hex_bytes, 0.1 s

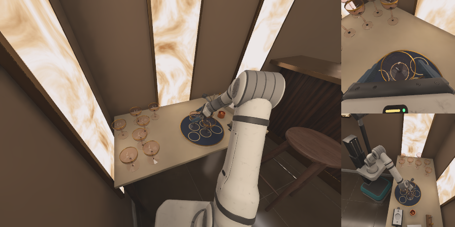R 176 544 630, -60 76 27, 41 0 91, 110. Base. Head 3 40. Camera 662, 0 64 77, 100 0 0

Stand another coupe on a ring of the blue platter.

8168007D2800800800003800800800800800
